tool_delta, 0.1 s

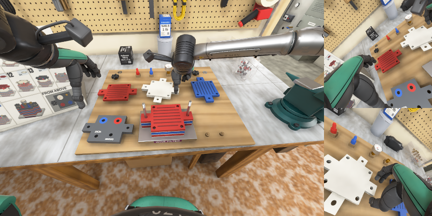R 62 334 422, 1 100 2, 18 -2 98, 46, tips 15 16 124, 24 77 125, 7 77 125, -10 40 66, -21 39 60. L -209 230 281, 0 100 0, 6 0 -100, 96, tips 15 20 119, 21 -114 119, 4 -115 120, -12 -115 117, -28 -112 97. Base. Head 3 44. Camera 392, 0 75 66, 100 0 0

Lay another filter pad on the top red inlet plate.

R500501503500500500500t500500500r500500499l500500500 L482496494500500500500t500500500i500501500m500500500r500500500l500500500 B500500500 E500499
